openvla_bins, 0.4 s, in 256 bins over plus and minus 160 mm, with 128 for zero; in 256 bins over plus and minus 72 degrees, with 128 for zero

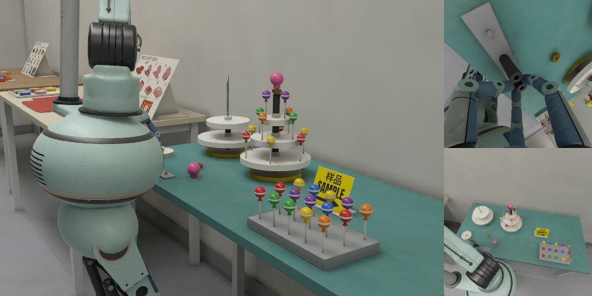R -231 7 1741, 47 88 4, 81 -41 -42, 17, tips 0 -16 133, 16 5 149, -16 5 149. Base. Camera 499, 0 -97 -24

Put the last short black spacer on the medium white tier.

168 68 144 128 124 127 4 128 128 128 128 128 128 128 128 128 128 128 128
